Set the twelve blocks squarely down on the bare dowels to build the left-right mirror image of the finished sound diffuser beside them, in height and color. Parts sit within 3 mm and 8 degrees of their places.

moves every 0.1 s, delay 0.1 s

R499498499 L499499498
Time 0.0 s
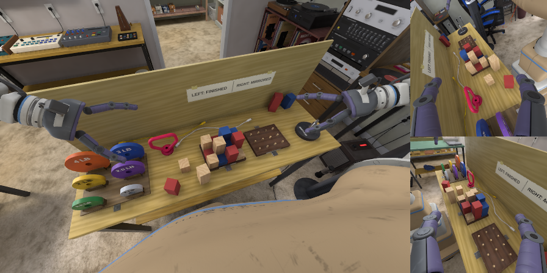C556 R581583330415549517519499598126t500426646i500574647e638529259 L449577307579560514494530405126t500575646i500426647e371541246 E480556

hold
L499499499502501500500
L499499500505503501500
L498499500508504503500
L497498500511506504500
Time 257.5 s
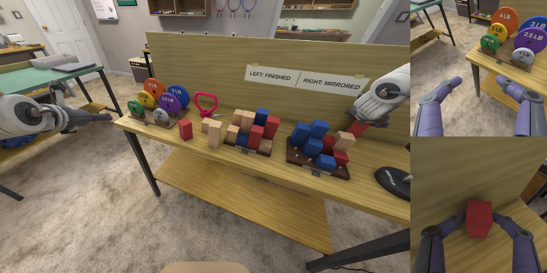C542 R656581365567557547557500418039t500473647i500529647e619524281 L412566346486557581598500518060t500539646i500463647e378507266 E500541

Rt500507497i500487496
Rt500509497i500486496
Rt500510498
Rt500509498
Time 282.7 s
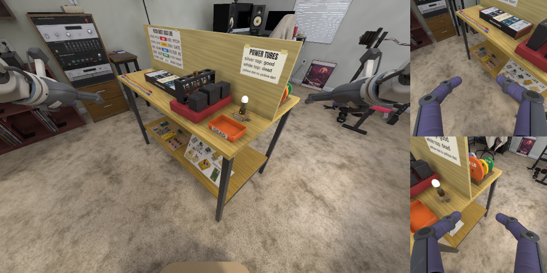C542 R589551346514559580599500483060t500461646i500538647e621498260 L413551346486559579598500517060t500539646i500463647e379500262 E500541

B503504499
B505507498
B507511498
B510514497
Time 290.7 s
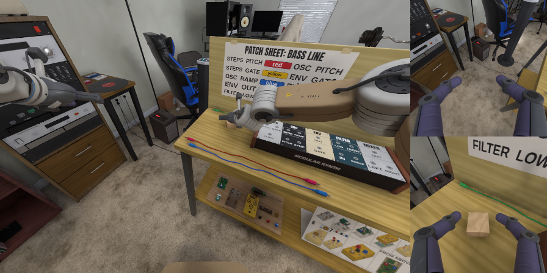C542 R532593388495555584600500506060t500461646i500538647e575526300 L413551346486559579598500517060t500539646i500463647e380500261 E500541

R501499498
R501500499
R500508499
R500516498500500499500
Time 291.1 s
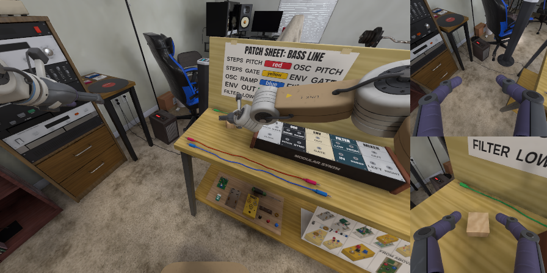C542 R532593388495554584600500506060t500461646i500538647e576527300 L413551346486559579598500517060t500539646i500463647e380500261 E500541

R500518498
R500516499
R501510499
hold
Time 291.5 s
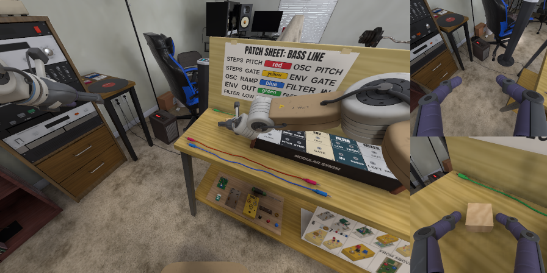C542 R531601388495555584600499506060t500461646i500538647e574532301 L413551346486559579598500517060t500539646i500463647e380500261 E500541

R501499498
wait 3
Rt500512500i500488500
hold
Rt500512500i500488500
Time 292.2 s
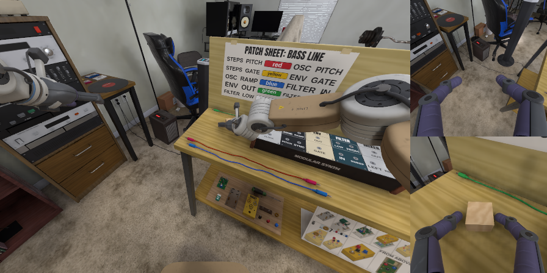C542 R531602388495555584600499506050t500467646i500533647e574532301 L413551346486559579598500517060t500539646i500463647e380500261 E500541

Rt500503499i500495499
Rt500506498i500491498
Rt500509497i500486496
hold
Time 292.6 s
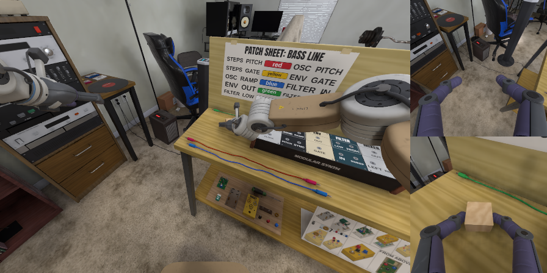C542 R531602388495555584600499506038t500473646i500527647e574532301 L413551346486559579598500517060t500539646i500463647e380500261 E500541

Rt500509498
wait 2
R503490497
R506481495
R512472490
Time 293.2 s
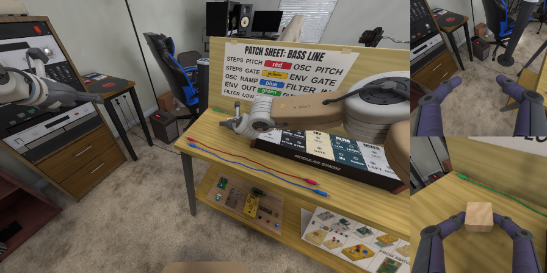C542 R532599387495554584600499506037t500473646i500527646e575531301 L413551346486559579598500517060t500539646i500463647e380500261 E500541

R520467484
R526465479
R530466476500501501500
R532466473
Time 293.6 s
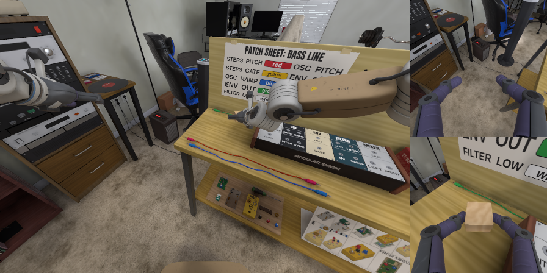C542 R541586380495554584600499506037t500473646i500527646e585521297 L413551346486559579598500517060t500539646i500463647e380500261 E500541

R533467472
R534468472
R534468473
R533468473499501500500e529482471
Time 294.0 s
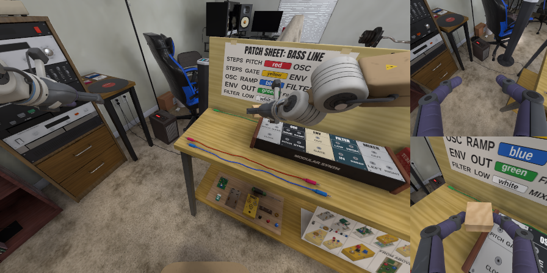C542 R553573370495554584600500506037t500473646i500527646e601511288 L413551346486559579598500517060t500539646i500463647e380500261 E500541

R533469473e528484469
R533469473500501500500
R533468473
R531471475
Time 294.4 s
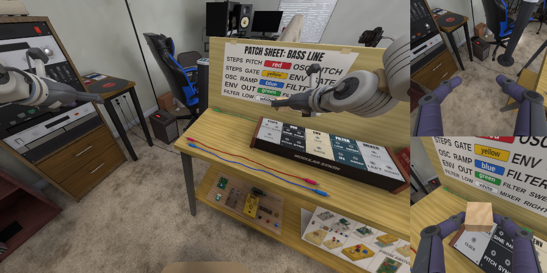C542 R569558357496554584600501505037t500473646i500527646e615504273 L413551346486559579598500517060t500539646i500463647e380500261 E500541

R527474478499501500500
R520480483
R514485488
R507491493500501499500
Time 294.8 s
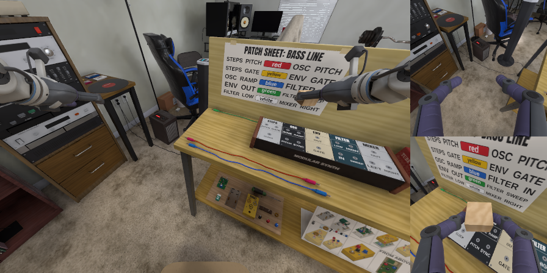C542 R579549349496554584600501504037t500473646i500527646e625504261 L413551346486559579598500517060t500539646i500463647e379501262 E500541

hold
R500499499
hold
hold
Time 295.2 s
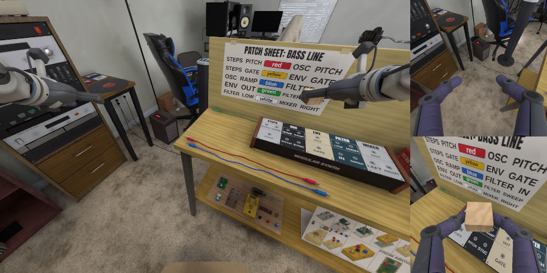C542 R580548348497554584600500504037t500473646i500527646e626504259 L413551346486559579598500517060t500539646i500463647e379500262 E500541

B499498500
B498494499
B497489497
B495484496
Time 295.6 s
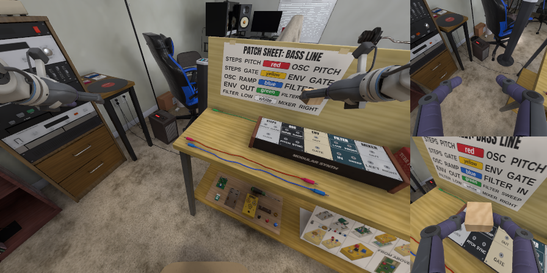C542 R580548348497554584600500503037t500473646i500527646e627504259 L413551346486559579598500517060t500539646i500463647e380500262 E500541

B493479495
B492475495
B490471494
B489467492
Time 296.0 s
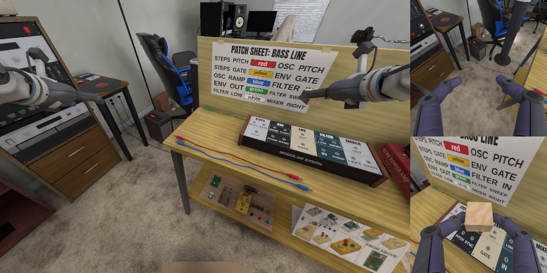C542 R580548348497554584600500503037t500473646i500527646e625504259 L413551346486559579598500517060t500539646i500463647e378500262 E500541

B488463491
B486459491
B485456490
B484452489
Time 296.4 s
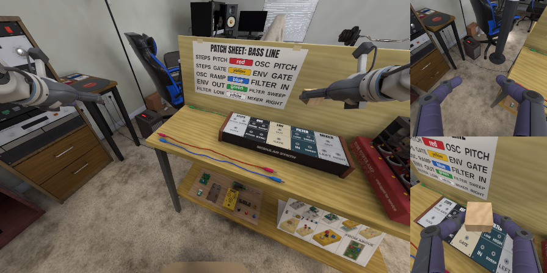C542 R580548348497554584600500503037t500473646i500527646e624504260 L413551346486559579598500517060t500539646i500463647e377500262 E500541

B483448488
B482446488
B480443487
B480441487
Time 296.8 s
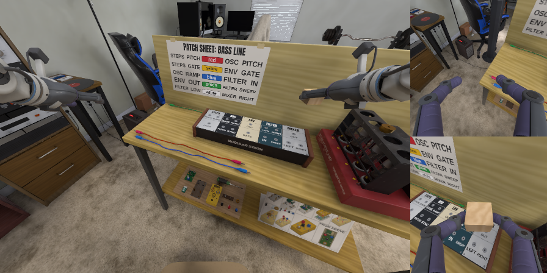C542 R580548348497554584600500503037t500473646i500527646e623504260 L413551346486559579598500517060t500539646i500463647e376500262 E500541

B479438486
B479438486
B478436486
B478436486
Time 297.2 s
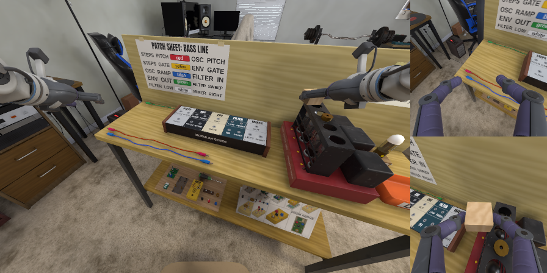C542 R580548348497554584600500503037t500473646i500527646e622504260 L413551346486559579598500517060t500539646i500463647e376500262 E500541

B478435485
B477434485
B478435485
B478434485
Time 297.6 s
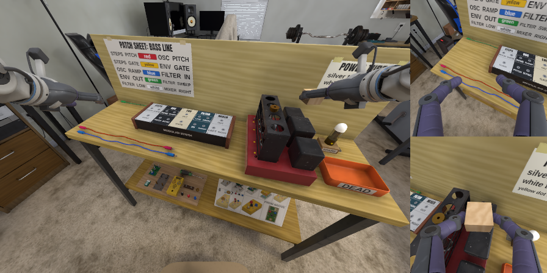C542 R580548348497554584600500503037t500473646i500527646e622504260 L413551346486559579598500518060t500539646i500463647e375500262 E500541

B478435485
B478436485
B478436486
B478437486
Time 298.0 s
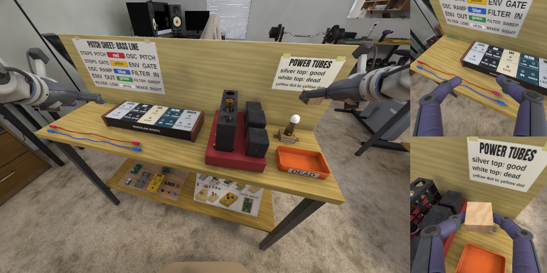C542 R580548348497554584600500503037t500473646i500527646e622504260 L413551346486559579598500518060t500539646i500463647e376500262 E500541

B480441486
B481442487
B481445488
B482447488
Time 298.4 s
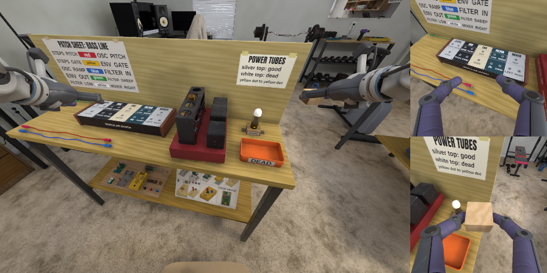C542 R580548348497554584600500503037t500473646i500527646e623504260 L413551346486559579598500518060t500539646i500463647e376500262 E500541

B483450489
B484452489
B485457490
B487461491
